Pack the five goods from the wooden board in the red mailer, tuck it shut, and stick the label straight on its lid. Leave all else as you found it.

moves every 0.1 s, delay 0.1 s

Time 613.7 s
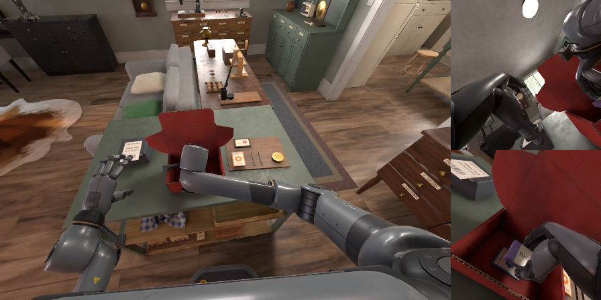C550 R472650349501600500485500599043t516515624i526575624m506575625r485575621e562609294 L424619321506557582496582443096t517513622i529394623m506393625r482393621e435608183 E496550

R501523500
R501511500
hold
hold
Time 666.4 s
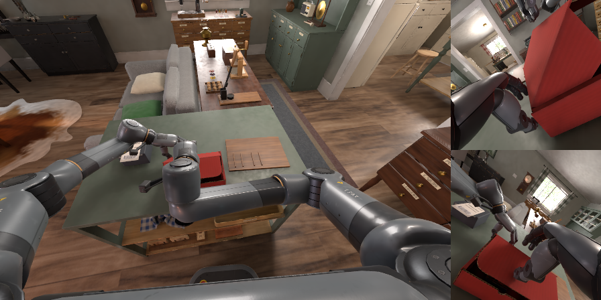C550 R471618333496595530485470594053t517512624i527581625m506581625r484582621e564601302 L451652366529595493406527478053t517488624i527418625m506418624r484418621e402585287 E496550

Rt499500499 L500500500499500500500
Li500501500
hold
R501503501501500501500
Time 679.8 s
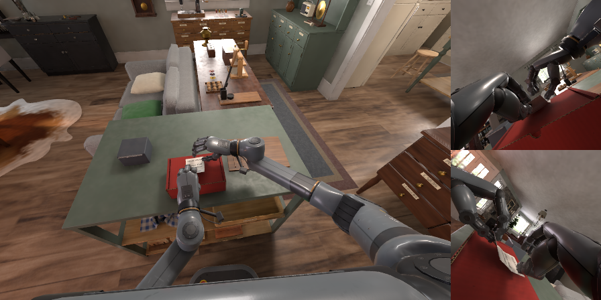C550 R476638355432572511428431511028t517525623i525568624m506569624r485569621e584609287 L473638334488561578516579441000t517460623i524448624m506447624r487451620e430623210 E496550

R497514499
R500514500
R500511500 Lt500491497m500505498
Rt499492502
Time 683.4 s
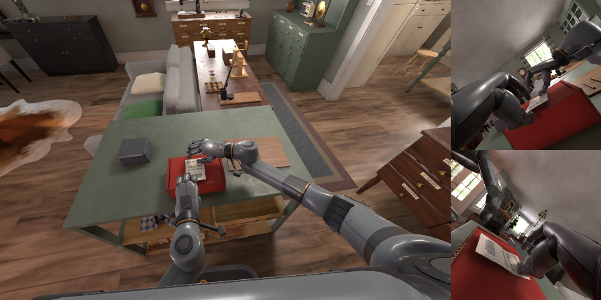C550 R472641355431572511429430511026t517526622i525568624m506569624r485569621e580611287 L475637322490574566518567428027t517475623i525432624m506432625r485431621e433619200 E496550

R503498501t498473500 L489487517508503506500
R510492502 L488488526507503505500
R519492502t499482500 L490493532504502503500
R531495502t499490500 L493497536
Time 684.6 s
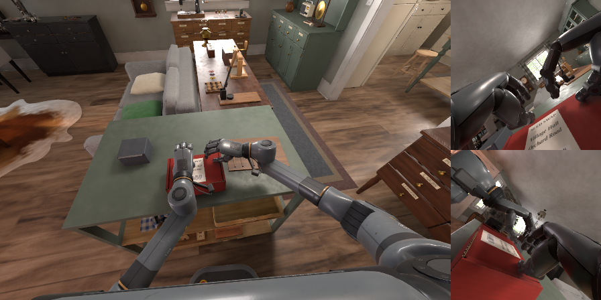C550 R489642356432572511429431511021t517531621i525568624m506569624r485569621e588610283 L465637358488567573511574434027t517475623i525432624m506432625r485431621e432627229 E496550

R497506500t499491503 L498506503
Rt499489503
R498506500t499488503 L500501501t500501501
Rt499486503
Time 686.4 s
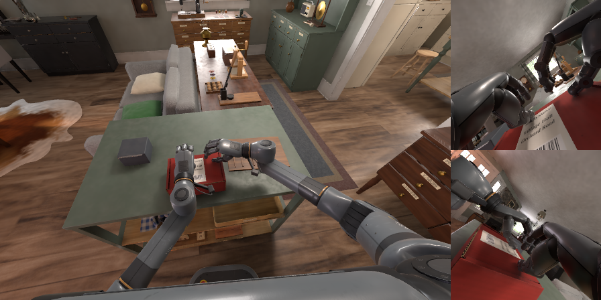C550 R488641356431572511429430511023t517530623i525568624m506569624r485569621e589610283 L466640356488567573511574434025t517473623i525432624m506432625r485431621e431627226 E496550

Rt499473501 L503503479t500507501
Rt499473501 L503503479t499508501
Rt499473501 L504504478t499508501
Rt499473501 L503504478t499508501
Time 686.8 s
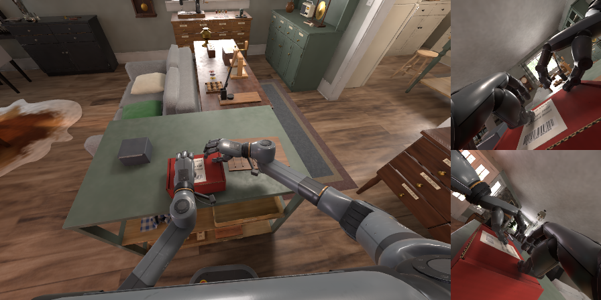C550 R488641357431572511429430511024t517528622i525568624m506569624r485569621e589610283 L467640348488567573511574434025t518473623i525432624m506432625r485431621e431626220 E496550

Rt499472501 L503504479t499509501
L504503479
L504503478
L503504481t498509501
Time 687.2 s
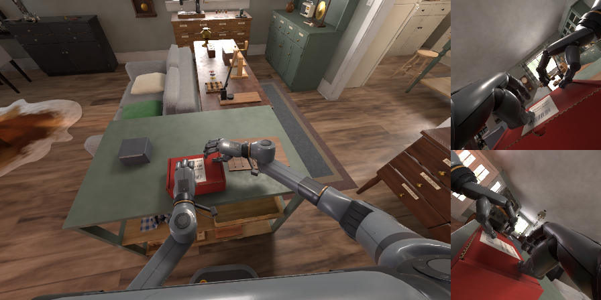C550 R488641357431572511429430511025t517528622i525568624m506569624r485569621e589610283 L469640338488567573511574434026t517474623i525432624m506432625r485431621e429623213 E496550

Rt499471501 L501504490
Lt498510502
hold
hold
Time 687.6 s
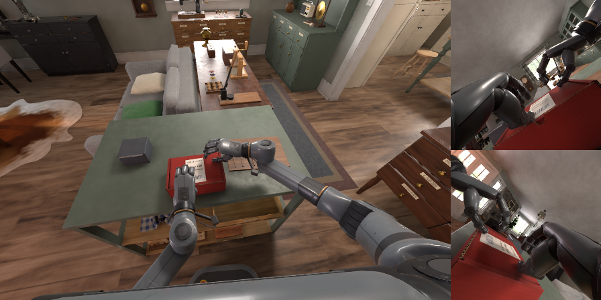C550 R488641357431572511429430511025t517527622i525568624m506569624r485569621e588610283 L470640333488567574511574434026t517474623i525432624m506432625r485431621e428622209 E496550

R501498500t500464500i501506500m500505500r499506500 L500489501t499516501i500495501m500495500r500496500
R501486500t500457497i501511500m500511500r499511500 L498475501t499523500i501490501m500490500r499490500
R504479500t500453493i501516500m500516500r499515500 L493469500500501500500t500520498i501485500m500485500r499488500
R508478500500501500500t500463491r499512500 L484473499501502500500t501508499i501487500m500487500r499487500
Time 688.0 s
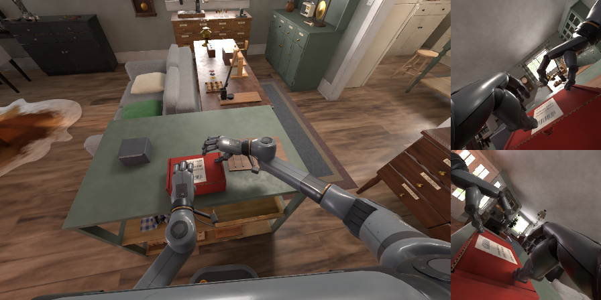C550 R488636356432572511429431511057t518503624i526576625m506576624r485576621e591608283 L469633332488567573511574434050t516491624i526425625m506425625r485424621e429621207 E496550

R519480499501503501500t499477492 L468481498501503500500t501500500
R531483499501505503500t499501500 L454487497501505500500t501496500
R538486498501506504500t499524506 L448490496502506500500t500497500
R541487497501506503500t500529507 L448490496502506500500
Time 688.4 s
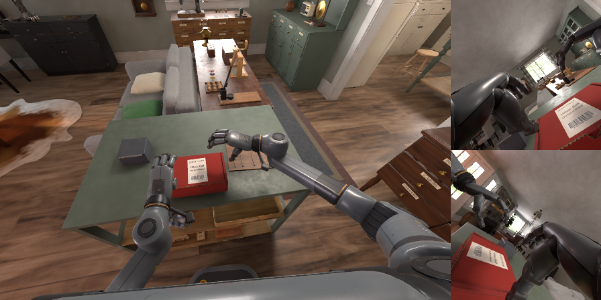C550 R498628356431570515431429515090t517479618i527585624m506586624r484586621e598605279 L454625331493567574507575434063t517493624i527414625m506414625r484414621e420616202 E496550

R542487498501507503500t500522503 L449490497501506500500
R542487499501507504500t500512501 L449490498501506501500e473470487
R539489498501506504500 L451492497501506501500e467464492
R536490498501506503500 L453494497500505500500e451446503
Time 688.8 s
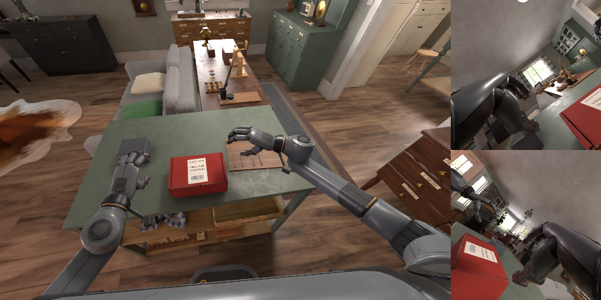C550 R516622355429566524437425520063t517506623i527585624m506586624r484586621e608603268 L432621330500565576500576435062t517493624i527414625m506414625r484414621e406603195 E496550

R524493499500504502500 L468495498500503499500e457449509
R510497500 L487496500e481475506
L498499501e497496501
Le501502500
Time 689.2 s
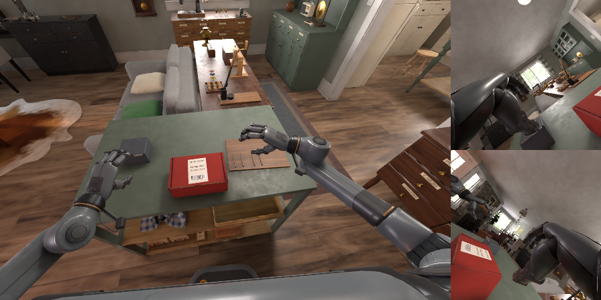C550 R525619355429565527440424523062t517507624i527585624m506586624r484586621e612602261 L421619329503565576497576435062t517493624i527414625m506414625r484414621e391585197 E496550

hold
hold
hold
hold
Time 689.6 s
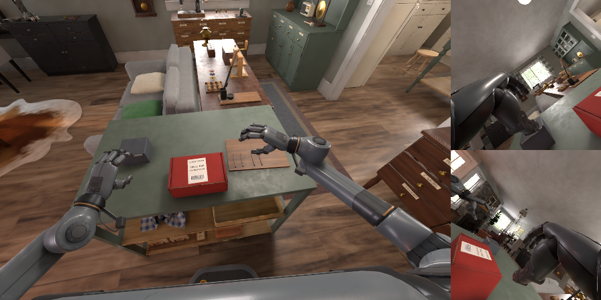C550 R525619355429565527440424523062t517507624i527585624m506586624r484586621e612602261 L421619329503565576497576435062t517493624i527414625m506414625r484414621e391585197 E496550

hold
hold
R500500500
hold
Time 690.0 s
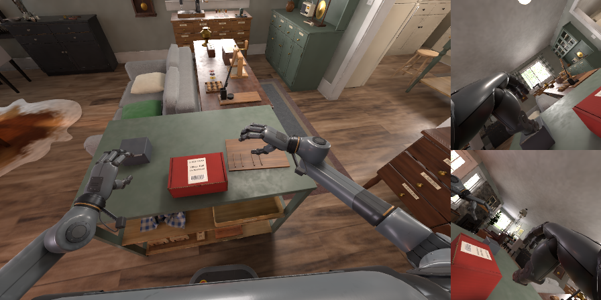C550 R525619355429565527440424523062t517507624i527585624m506586624r484586621e612602261 L421619329503565576497576435062t517493624i527414625m506414625r484414621e390585197 E496550

hold
hold
hold
hold
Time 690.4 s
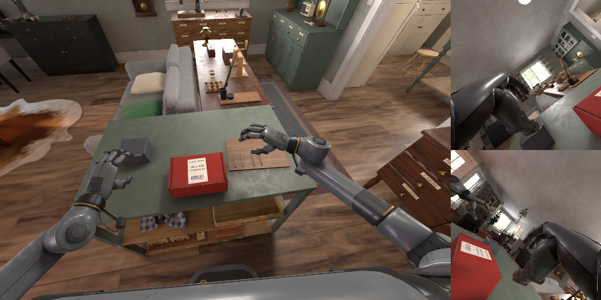C550 R525619355429565527440424523062t517507624i527585624m506586624r484586621e612602261 L421619329503565576497576435062t517493624i527414625m506414625r484414621e390585197 E496550

hold
hold
hold
hold
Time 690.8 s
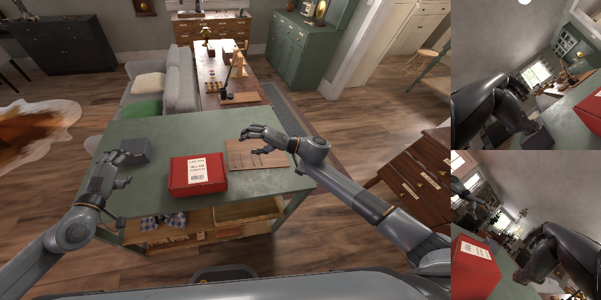C550 R525619355429565527440424523062t517507624i527585624m506586624r484586621e612602261 L421619329503565576497576435062t517493624i527414625m506414625r484414621e390585197 E496550

done
